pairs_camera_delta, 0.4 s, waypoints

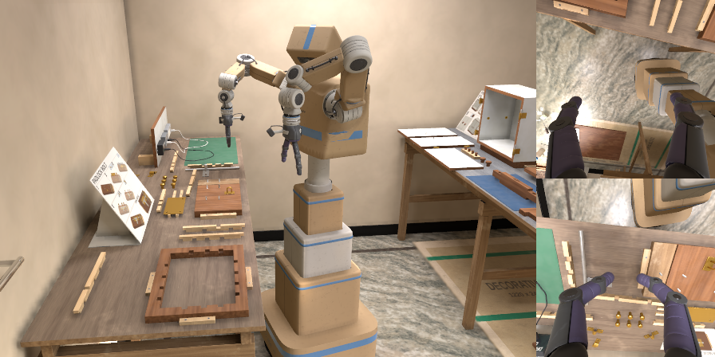R -197 -177 2365, 2 94 34, 15 34 -93, 32, tips 0 -25 146, 0 24 146. L 81 -49 1669, 1 94 35, -32 -33 89, 126, tips 0 75 146, 0 -74 147. Base. Camera 849, -1 -94 -35

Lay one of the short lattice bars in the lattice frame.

R: position x=-74 y=+22 z=+126 rotation rx=+0.4 ry=+1.6 rz=+1.2 grip=-1 index index_x=+0 index_y=+0 index_z=+0 | L: position x=+0 y=+0 z=+0 | base forward=+0 left=+0 turn_left=+0.0
